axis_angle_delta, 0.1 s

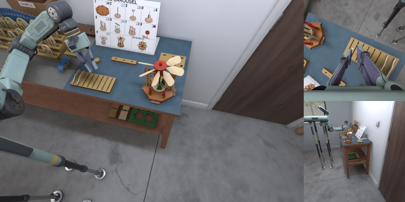R 528 -224 985, -29 -39 -87, -44 86 -24, 14. Base. Camera 89 -627 1541, 50 12 -86, 24 -97 0

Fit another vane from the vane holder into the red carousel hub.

position: 0.4 2.8 -1.1; rotation: 0.43 0.18 -0.88 9.6
